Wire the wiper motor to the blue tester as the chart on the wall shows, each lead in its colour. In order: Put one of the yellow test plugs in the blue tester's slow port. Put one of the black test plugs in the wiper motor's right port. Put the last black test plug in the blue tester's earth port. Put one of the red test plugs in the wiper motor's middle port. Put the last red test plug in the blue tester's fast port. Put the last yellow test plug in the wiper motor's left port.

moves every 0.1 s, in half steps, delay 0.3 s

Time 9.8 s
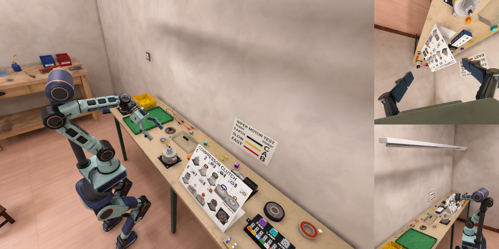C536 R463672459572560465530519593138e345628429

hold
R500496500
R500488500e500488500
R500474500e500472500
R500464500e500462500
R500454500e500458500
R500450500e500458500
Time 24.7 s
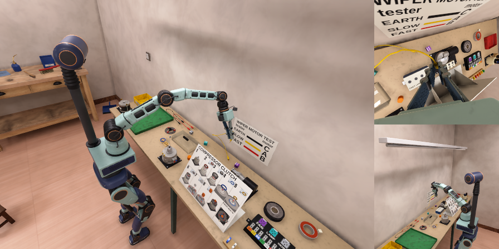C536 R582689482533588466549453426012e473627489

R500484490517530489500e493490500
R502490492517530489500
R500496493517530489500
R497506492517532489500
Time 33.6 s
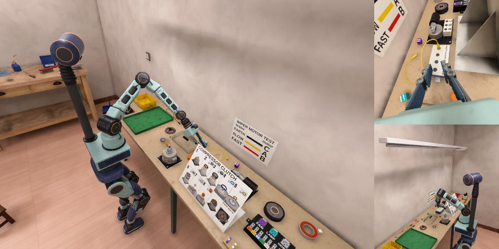C536 R537723490560572463448500415030e430619535

B499537500
B499538500
B499537500
B499535500
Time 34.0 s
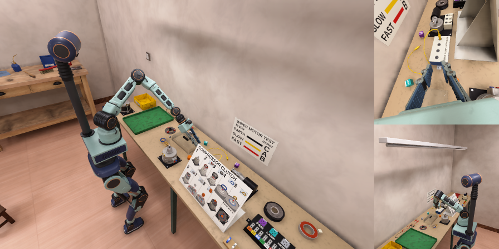C536 R529723500560571463448500415030e420619546

B499534500
B499532500
B500530500
B500526499
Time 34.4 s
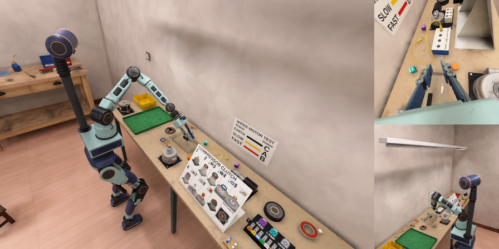C536 R517723514560571463448500415030e410619559

B499523499
B499520500
B500516500
B500512500
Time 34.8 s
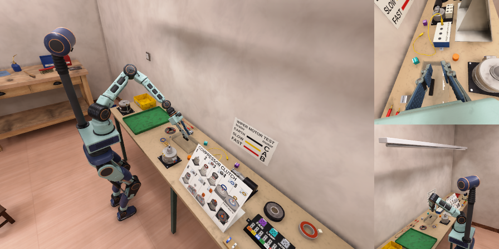C536 R509723524559571463447500415030e402619569

B500508500
hold
hold
hold
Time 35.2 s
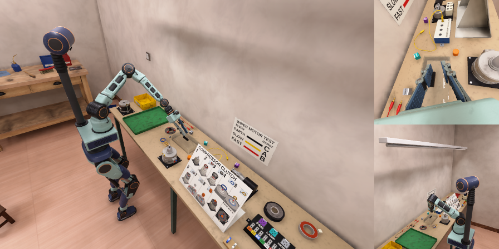C536 R505723529559571463447500415030e397619575

hold
hold
R500502510496492505494
R499504520492486510500
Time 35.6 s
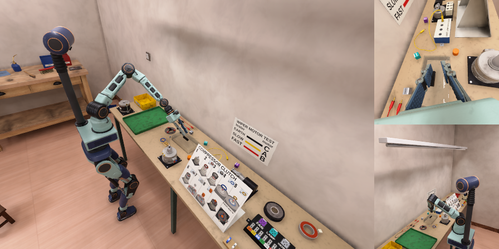C536 R505723529559572463447500415030e396619576

R499504530487480513500
R496508537485474517500
R495508539486472519500
R497506538485472517500
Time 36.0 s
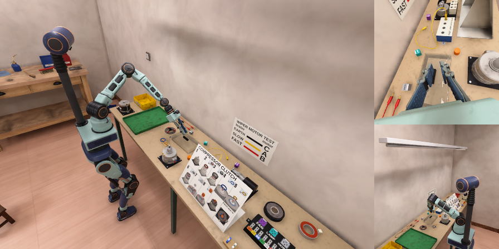C536 R505723532559573465454494411024e397619575

R495508539485472517500
R495510542484470519500
R495508539484472519500
R494506541484472516500
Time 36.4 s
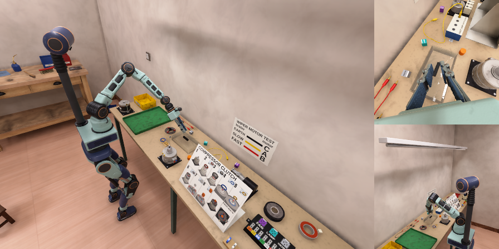C536 R504725540556577468475479406024e397616573

R492508542484472516500
R492508542484472516500
R493508539484472516500
R492508542482472517500
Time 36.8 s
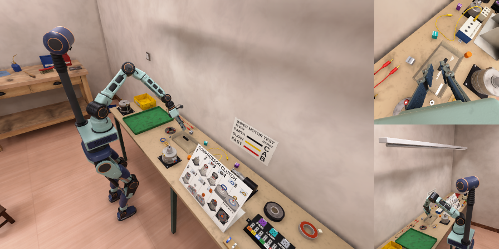C536 R502726549552580470500465406024e398615571

R491510543482472517500
R491510543482472517500
R489508541481472515500
R489508541483472514500
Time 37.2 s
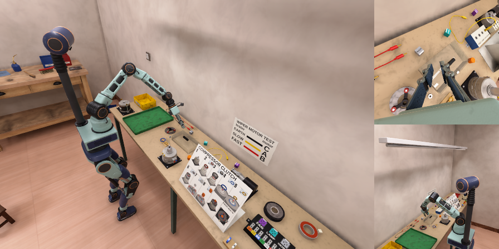C536 R501728558548582470524454414024e399616571

R489510541483472514500
R489510541481472515500
R488510542481472515500
R488510542481472515500
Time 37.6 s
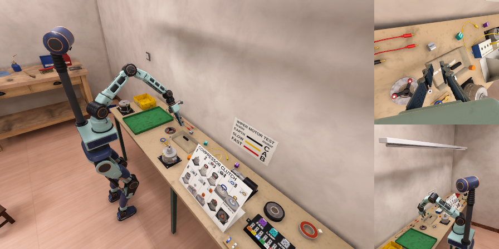C536 R499729567545583469545448427024e400618572

R489510541480472514500
R489510541482472512500
R488508542482472512500
R487508541480472514500
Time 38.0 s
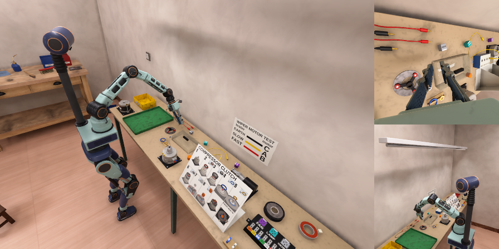C536 R496732577543584465567445450024e401621573

R488508540480472514500
R487510541481472515500
R487510541480472514500
R487510541482472512500
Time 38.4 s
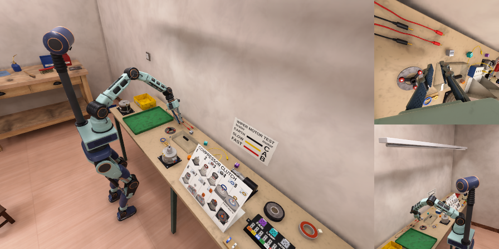C536 R494733585542583462579446470024e402625576

R485510542482472512500
R485508539479472512500
R487508541479472512500
R487508541480472514500
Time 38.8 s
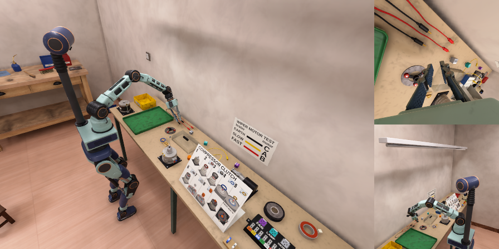C536 R491735594541581459588453496024e403631579

R485510539480472514500
R484510537479474512500
R483508538479472512500
R483508538479472512500
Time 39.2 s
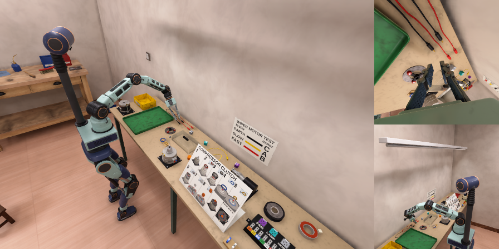C536 R488737603542579455591464522024e403638582

R484508537479472512500
R484510537479474512500
R483508536481474511500
R482508534481474511500
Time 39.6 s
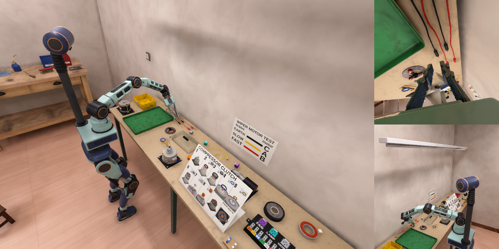C536 R484739612545575452585480548024e401647586

R485504527484478509500
R490504521488482508500
R495502511
R499502503498498501500
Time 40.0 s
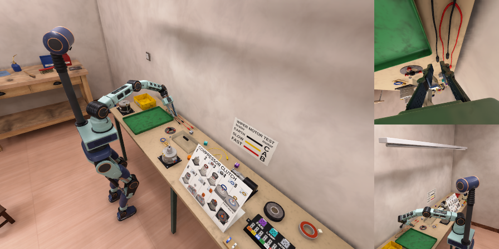C536 R480741620548572450575496566024e400656589

hold
hold
R518510480
R534522462
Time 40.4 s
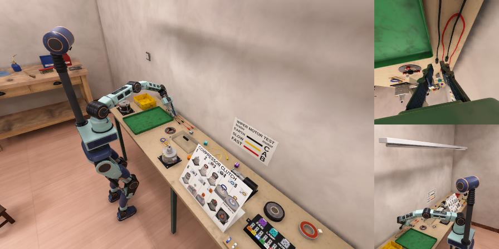C536 R479741622549571450571500570024e399659590

R543530453500502500500
R541532457
R530534470
R519532482
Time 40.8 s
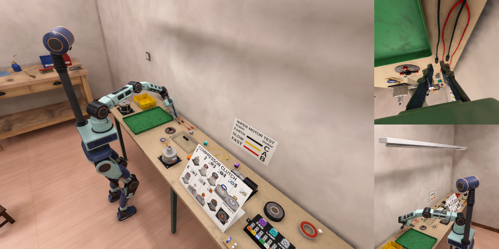C536 R484744617549571449571500570024e401658589

R509530492
R503522498
R499512498
hold
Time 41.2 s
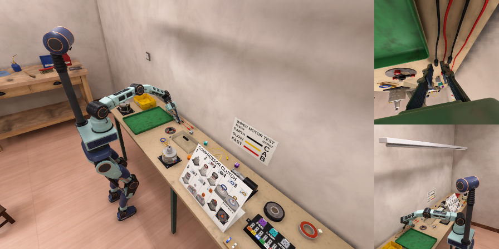C536 R490751611549571449572501569024e405662587

hold
R500504500500500500490
R500504500500500500490
R499504498501500502490
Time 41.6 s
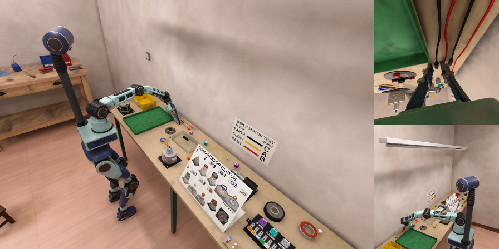C536 R490753611549571449572500570024e405664587

R500504500501500502484
hold
hold
hold
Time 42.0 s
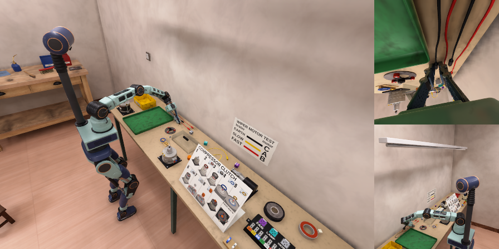C536 R490753610549571449572500570014e405664587

hold
R500500500
R500482500500502500500
R502458499502504499500
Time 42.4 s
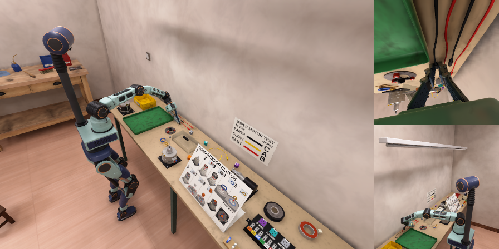C536 R490753611549571449572500570012e405664587

R502440499510510500500
R503430501518518502500
R504428502521524503500
R505428504524526503500
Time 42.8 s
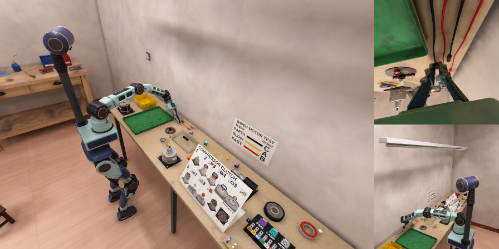C536 R490747610548572450573498568012e405661586

R506430501524526503500
R506428501526524502500
R507428503524524500500
R506430501523526501500
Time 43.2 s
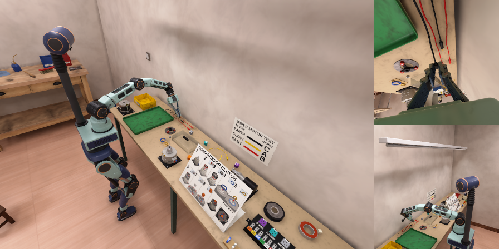C536 R491734611540579454583490555012e408648582

R508430502526526502500
R508430502526524502500
R507428500526524502500
R506428501526524502500
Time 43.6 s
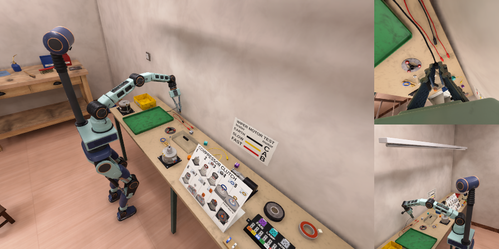C536 R492718611532587463592482536012e410637576

R506426501526526502500
R507426500524526500500
R508428502524524500500
R506426501526524502500
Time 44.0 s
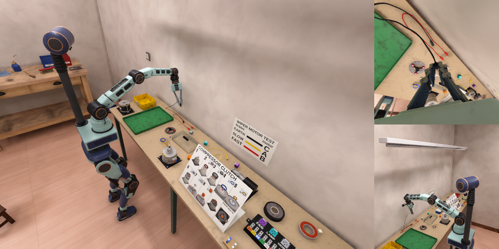C536 R494700611524595478597478511012e412628569

R504426499526524502500
R506428501524524503500
R504442502518518502500
R504460502514514500500
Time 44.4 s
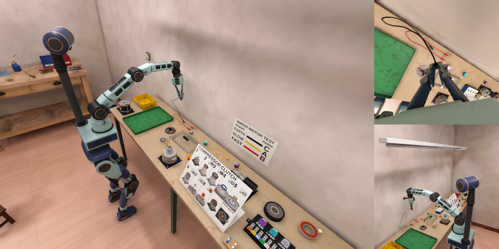C536 R495684611521598492597479489012e413621562

R500480500507508500500
R500492500
hold
hold
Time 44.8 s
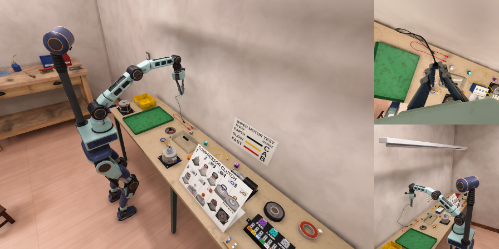C536 R496673611520598502595482473012e413616558

hold
hold
hold
R500490500504502499500
